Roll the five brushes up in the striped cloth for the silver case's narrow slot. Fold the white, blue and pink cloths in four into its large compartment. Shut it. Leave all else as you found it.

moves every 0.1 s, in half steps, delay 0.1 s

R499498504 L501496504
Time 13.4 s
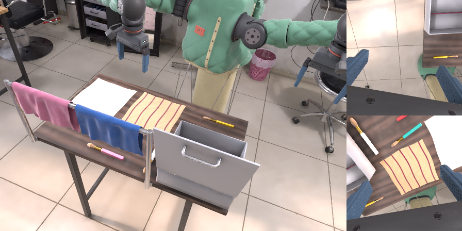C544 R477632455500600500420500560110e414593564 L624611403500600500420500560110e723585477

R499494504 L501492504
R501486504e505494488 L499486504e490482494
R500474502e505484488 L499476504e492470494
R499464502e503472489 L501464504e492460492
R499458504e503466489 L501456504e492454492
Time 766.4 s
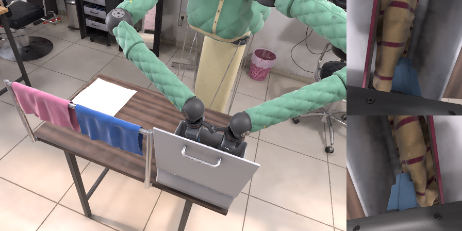C544 R549709430524597509465517408000e457619518 L573709421488597522535483592000e685588434

R496498493 L497496495
R497496497 L497496497
R498496499 L498498499
hold
hold
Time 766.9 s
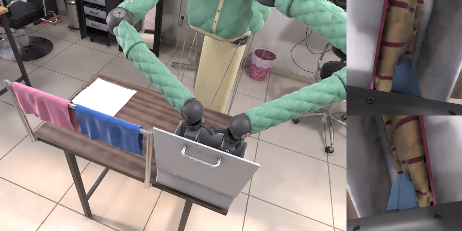C544 R548709428524597509465517408000e458618517 L573709419488597522535483592000e684588433

hold
hold
hold
hold
hold
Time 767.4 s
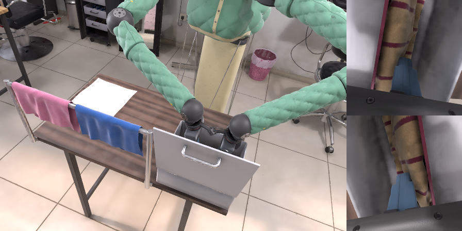C544 R548709428524597509465517408000e458618517 L573709419488597522535483592000e684588433

hold
hold
hold
hold
hold
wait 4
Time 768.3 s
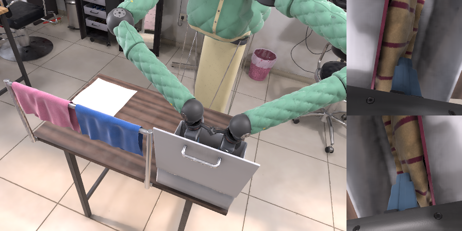C544 R548709428524597509465517408000e458618517 L573709419488597522535483592000e684588433

hold
hold
hold
hold
hold
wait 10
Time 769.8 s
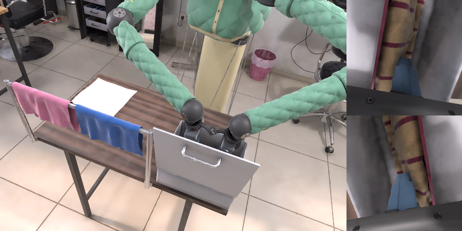C544 R548709428524597509465517408000e458618517 L573709419488597522535483592000e684588433

hold
hold
hold
hold
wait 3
R500492506498500500500 L501490504498500499500
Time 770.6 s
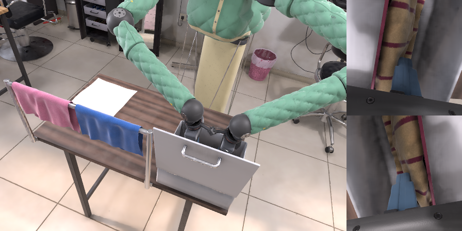C544 R548709428524597509465517408000e458618517 L573709419488597522535483592000e684588433

R500486508497500503500 L504484507
R499478511495500505500 L504478509494500500500
R499474511495500505500 L506476509492500500500
R494472510493500506500 L511472503491500498500
R490472511493498506500 L513472503491500498500
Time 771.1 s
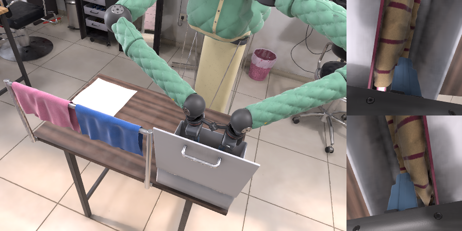C544 R548705430521598506464513407000e456615517 L574705420488598518535487593000e686587435

R486472512494498508500 L514472498490500501500
R482474511494500508500 L518474497490500501500e514488507
R482478509493500506500 L519478495489500499500
R477482508493500506500e494482500 L519482493491500498500
R477484508494500508500 L519486493491500498500
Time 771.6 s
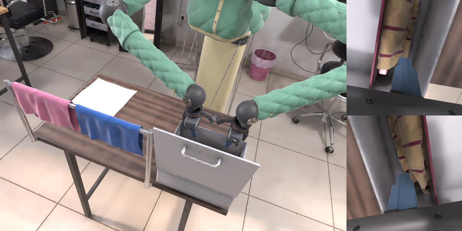C544 R544700431515599500465505407000e451609518 L578700419489599510535495594000e692584438

R479488507496500507500 L519488493491500498500
R485494506497500505500 L516492496
R486494503497500503500 L512494497496500499500
hold
R495496503
